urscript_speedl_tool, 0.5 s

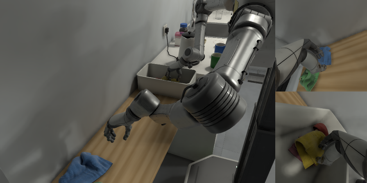R 210 759 1320, 3 99 14, -98 0 18, 36, tips 14 25 134, 25 76 136, 7 77 135, -12 77 131. L -118 644 659, -7 100 1, 99 7 -13, 32, tips 15 -27 134, 25 -75 135, 7 -75 135, -11 -75 131. Camera 818, -3 54 84, 100 6 0

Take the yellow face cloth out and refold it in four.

speedl(in_tool([0.002, -0.003, 0.017, -0.01, 0.00, 0.00]), a=5) # right
rq_move(166) # right
set_thumb([0.000, 0.000, 0.000]) # right
set_index([0.000, 0.000, 0.000]) # right
set_middle([0.000, 0.000, 0.000]) # right
set_ring([0.000, 0.000, 0.000]) # right
speedl(in_tool([0.000, 0.000, 0.000, 0.00, 0.00, 0.00]), a=5) # left
rq_move(177) # left
set_thumb([0.000, 0.000, 0.000]) # left
set_index([0.000, 0.000, 0.000]) # left
set_middle([0.000, 0.000, 0.000]) # left
set_ring([0.000, 0.000, 0.000]) # left
